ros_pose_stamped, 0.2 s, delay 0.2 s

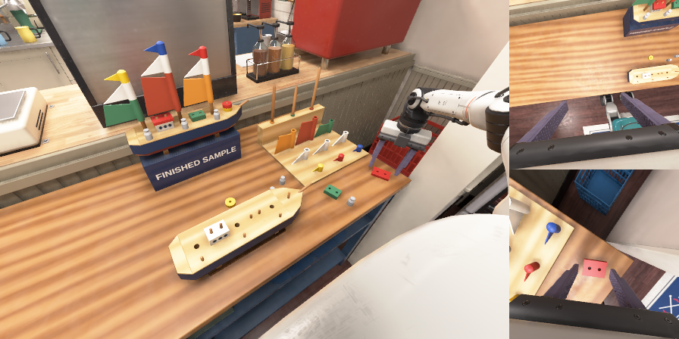R 354 -735 28, 0 0 -100, -91 -41 0, 75. L 433 270 517, 0 0 -100, 0 -100 0, 128. Base. Head -32 44. Camera 139 -44 548, 61 -38 -69, -53 -85 0
right_pose: {position: {x: 0.3544, y: -0.7354, z: 0.0281}, orientation: {x: -0.841, y: 0.542, z: -0.002, w: 0.000}}
right_gripper: {position: 0.0749}
left_pose: {position: {x: 0.4333, y: 0.2700, z: 0.5166}, orientation: {x: 1.000, y: 0.001, z: 0.000, w: 0.001}}
left_gripper: {position: 0.1280}
base: {forward: 0.0000, left: 0.0000, turn_left: 0.000}
head: {pan: -0.563, tilt: 0.768}

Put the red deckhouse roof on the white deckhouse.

right_pose: {position: {x: 0.3533, y: -0.7353, z: 0.0079}, orientation: {x: -0.838, y: 0.545, z: 0.002, w: 0.000}}
left_pose: {position: {x: 0.4333, y: 0.2699, z: 0.5165}, orientation: {x: 1.000, y: 0.001, z: 0.000, w: 0.001}}
head: {pan: -0.560, tilt: 0.766}
